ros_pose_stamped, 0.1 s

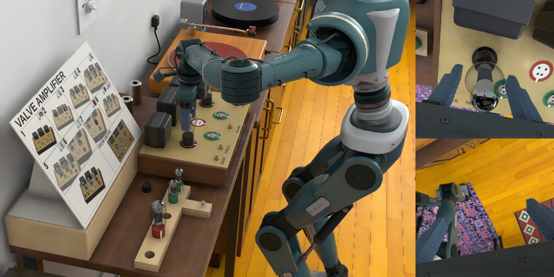R 243 -409 1073, 0 0 -100, 0 -100 0, 110. L 387 310 909, 0 0 -100, 19 -98 0, 60. Base. Camera -240 1680 1848, 32 -77 -55, -91 -41 4
right_pose: {position: {x: 0.2434, y: -0.4091, z: 1.0726}, orientation: {x: -1.000, y: 0.000, z: 0.000, w: 0.000}}
right_gripper: {position: 0.1100}
left_pose: {position: {x: 0.3873, y: 0.3104, z: 0.9087}, orientation: {x: 0.995, y: 0.096, z: 0.001, w: 0.000}}
left_gripper: {position: 0.0600}
base: {forward: 0.0000, left: 0.0000, turn_left: 0.000}

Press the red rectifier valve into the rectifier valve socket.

right_pose: {position: {x: 0.2435, y: -0.4090, z: 1.0724}, orientation: {x: -1.000, y: 0.000, z: 0.000, w: 0.000}}
left_pose: {position: {x: 0.3872, y: 0.3106, z: 0.9083}, orientation: {x: 0.995, y: 0.096, z: 0.000, w: 0.000}}
base: {forward: -0.0003, left: 0.0001, turn_left: 0.000}
